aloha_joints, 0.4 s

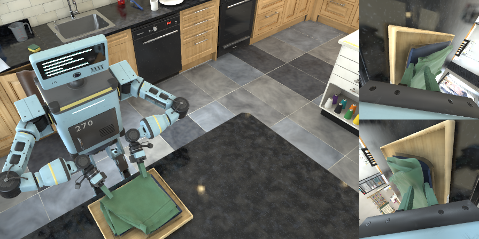R joints 86 42 -99 130 -158 73 5, 446 -108 1000, 72 21 -66, -67 -2 -74, 28. L joints 78 38 -91 130 -160 81 2, 440 85 1000, 73 -18 -66, 67 1 74, 28. Torso joints 510. Base. Camera 1301 -236 2229, -61 39 -69, 57 82 -4
[1.362, 0.655, -1.593, 2.264, -2.797, 1.416, 0.042, 0.25, 1.504, 0.740, -1.734, 2.276, -2.762, 1.279, 0.081, 0.25, 0.510, 0.000, 0.000, 0.000]

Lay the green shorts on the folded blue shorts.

[1.378, 0.660, -1.573, 2.280, -2.738, 1.426, 0.030, 0.25, 1.523, 0.744, -1.720, 2.294, -2.706, 1.290, 0.071, 0.25, 0.510, 0.000, 0.000, 0.000]
